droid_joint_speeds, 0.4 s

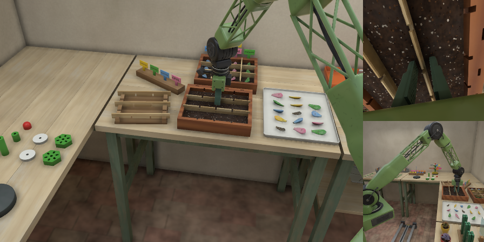R joints 16 47 98 0 35 -55, 865 -233 34, 0 0 -100, 63 -78 0, 24. Torso joints 622. Base. Camera 73 670 831, 60 -53 -60, -66 -75 1

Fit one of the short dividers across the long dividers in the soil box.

[-0.04, -0.08, -0.07, 0.00, 0.15, 0.04, 0.77, 0.000, 0.000, 0.000, 0.000]
